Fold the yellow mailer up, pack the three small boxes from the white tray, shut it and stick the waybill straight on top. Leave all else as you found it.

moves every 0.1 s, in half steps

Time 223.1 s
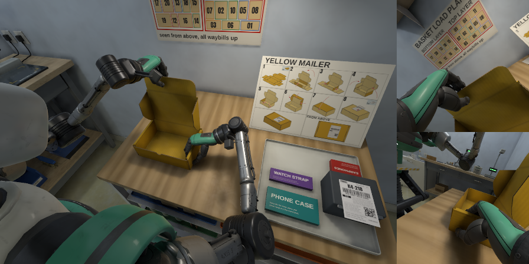C548 R483651349457585470411466531004t518533624i522554625m504551626r488549622l472574609e523627277 L465590393514590541470543415009t515466625i521441626m504442626r487442622l472437609e381606356

Lt500492499i500507499m500506499r500505500
Lt500498499i500506500m500505500r500501500
Lt501488497i500504499m500503499r500502499
Lt503471487i499512494m501506496r501504498l500502500
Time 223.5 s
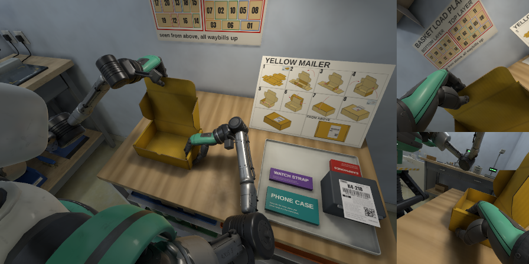C548 R483651349457585470411466531004t518533624i522554625m504551626r488549622l472574609e523627277 L465590393514590540470543415003t515464625i521446626m504447626r487444622l472437609e381606356

Lt506456476i498520489m501509494r501505498
L502502503502500499500t507454472i498521488m501511493r501506497l501503500
L501502502516500495500t507456473m501512493r501507497l501503499
L499504498529500489500l501504499e466514495
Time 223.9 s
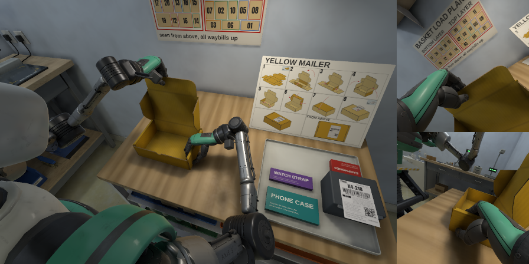C548 R484651349457585470411466531003t518533623i522554625m504551626r488549622l472574609e523627277 L466590392515589544470546417000t515460624i521447625m503447625r488444621l473438609e380607355

L496506493535498488500
L495506492536498487500l500503499
L496506490538498486500
L496506490538498486500
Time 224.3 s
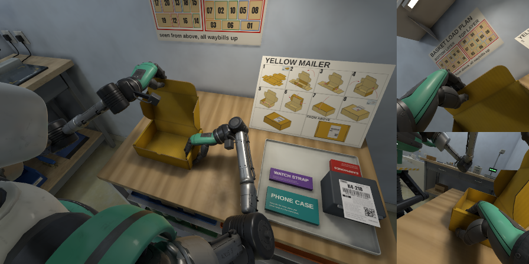C548 R483651349457585470411466531004t518533623i522554625m504551626r488549622l472574609e523626277 L465591390523574564475568431000t515460624i521447625m504447625r488444622l472438609e372611353

L494506490538498486500
L494506490539498487500
L494506487538498486500e469514488
L493506488538498486500e472512489
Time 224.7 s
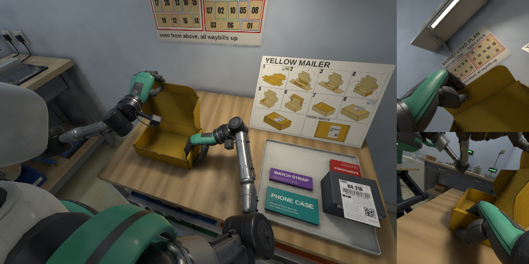C548 R484651349457585470411466531003t518533623i522554625m504551626r488549622l472574609e523627277 L464592387529553580481585450000t515460624i521447625m504447625r488444622l472437609e366615351

L493506488538498486500e476514489
L493508488538498486500
L493510488536498487500
L493510488534498486500
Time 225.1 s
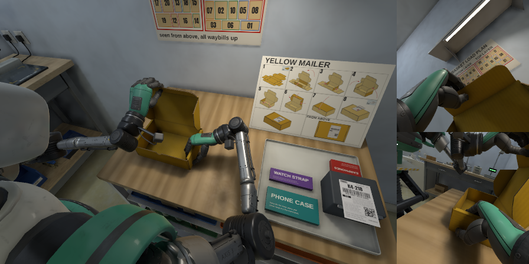C548 R484651349457585470411465531003t518533623i522554625m504551626r488549622l472574609e523627277 L463593384532530590489595472000t515460624i521447625m504447625r488444622l472437609e361618348

L494514490532498487500i498521489l502504499
L494520490532498487500
L494532490530498488500
L494540487527500490500t505466482i499516492m501509495r500505498l501503500
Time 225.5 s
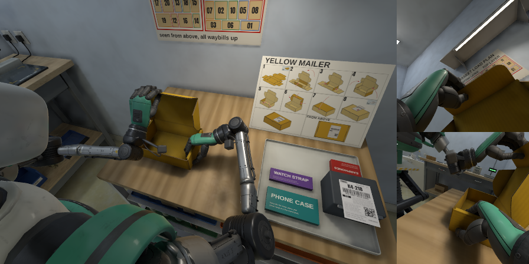C548 R483651349457585470411466531004t518533623i522554625m504551626r488549622l472574609e523627277 L461597381534509594497600492000t515459624i521447625m504446625r488444622l473438609e359621346

L500542488513500494500t501488496i500506498m500503499r500502499l500501500e503510493
L505538490497500499500t500502501i501500500m500501500r500499500l500498500
L507536493488500503500t500503501i501500500m499500500l500496500
L508536495484500505500m500501499l500498500
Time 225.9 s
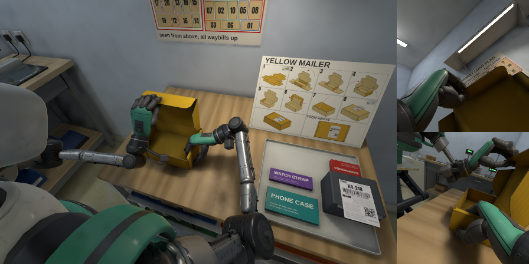C548 R483651349457585470411466531004t518533623i522554625m504551626r488549622l472574609e523627277 L461603378534505594498600495001t515460625i522444626m504444626r488443622l473437609e359623344

L506536499484500505500t500502500i499501499m500501499r500499500l500498500
L504538500484500505500t500505500i499499499m501498499r500496500l500496500
L503534501484500505500t500510500i499491499m501492499r500490500l500490500
L503526501484500505500t500503500i500498499m500499498r500497500l500498500
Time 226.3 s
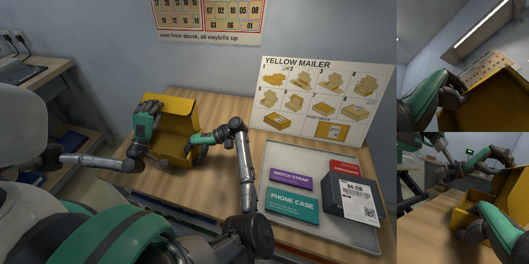C548 R483651349457585470411466531004t518533623i522554625m504551626r488549622l472574609e523627277 L461609376533515593495599485013t515465625i521438626m504437627r488439622l473432609e359625342

L501506497489500505500t500505500i500494499m500497498r500495500l500495500
L500484493t500508499i500491498m500495497r500492500l500492500
L500464496495500503500t500514499i500484498m500488497r500489500l500487500e501490509
L502450499490500504500t500513500i500483499m500486498r500490500l500488500e504484514
